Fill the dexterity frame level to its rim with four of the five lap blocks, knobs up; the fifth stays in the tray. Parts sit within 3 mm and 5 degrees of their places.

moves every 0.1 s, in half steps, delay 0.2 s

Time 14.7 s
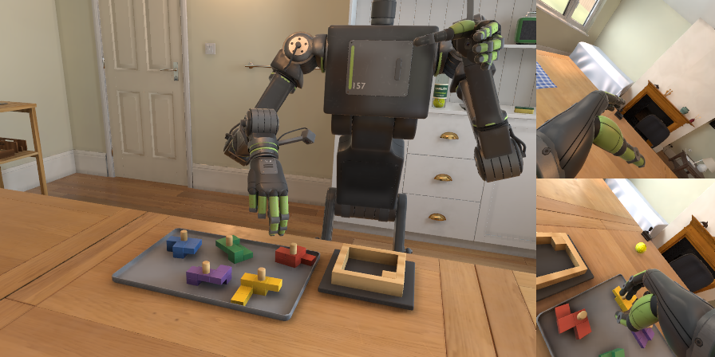C517 R506587450501600495516495401028t515526624i524568625m506568625r490540566l479539559e483568545 L576496436414517451451502587096t515512623i521394624m504394625r487393622l472396602e633560485

R511506522502498500500
hold
R502500504
hold
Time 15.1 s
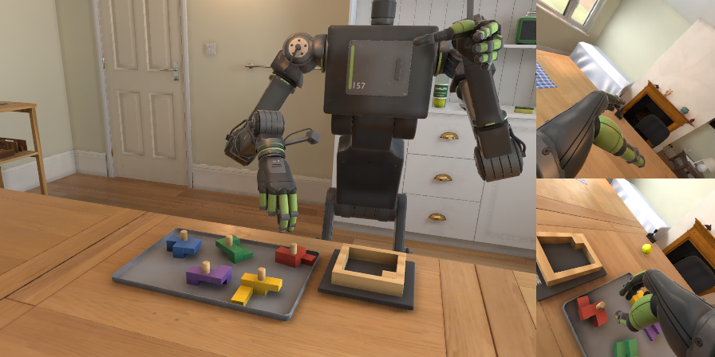C517 R510590458501600495518495402028t515526624i524568625m506568625r490540566l479539559e483570551 L576496436414517451451502587096t515512623i521394624m504394625r487393622l472396602e633560485

hold
R510508504
R520520505
R528532507
R530538507
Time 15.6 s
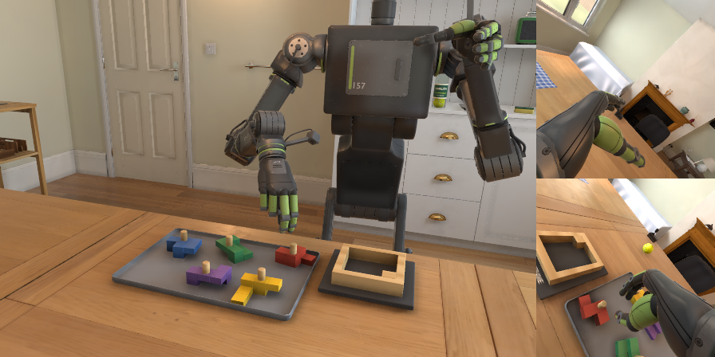C517 R511591458501600495519495402028t515526624i524568625m506568625r490540566l479539559e484571552 L576496436414517451451502587096t515512623i521394624m504394625r487393622l472396602e633560485

R522536505
R510532504
R502524502
R500516502
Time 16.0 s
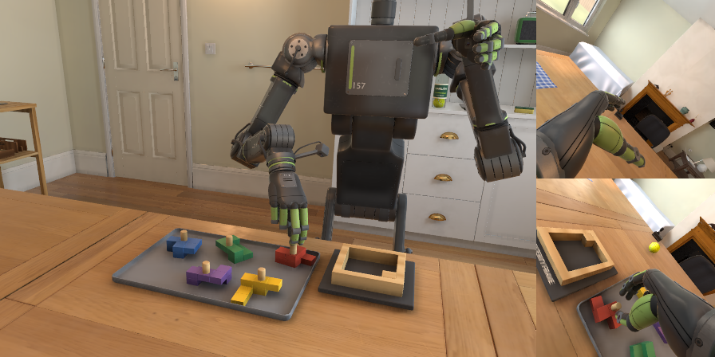C517 R516599459501600495519495402028t515526624i524568625m506568625r490540566l479539559e488573554 L576496436414517451451502587096t515512623i521394624m504394625r487393622l472396602e633560485

R500506502
hold
hold
Rt500511500i499489500m500489500
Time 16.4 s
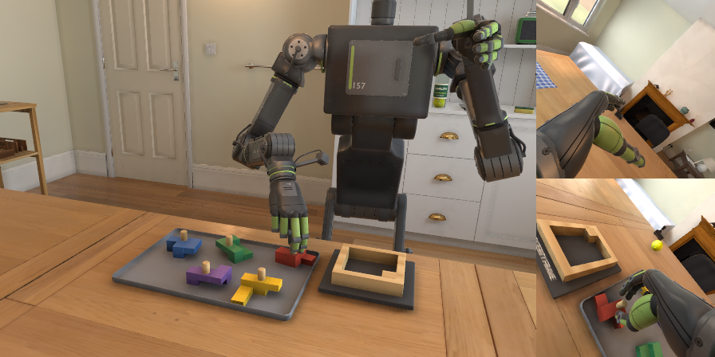C517 R516603459501600495519495402028t515526624i524568625m506568625r490540566l479539559e488574555 L576496436414517451451502587096t515512623i521394624m504394625r487393622l472396602e633560485

Rt501504500i499498500m500498500
Rt500504500i500496500m500497500
Rt500504500i500495500m500495500
Rt500504500i500495500m500495500
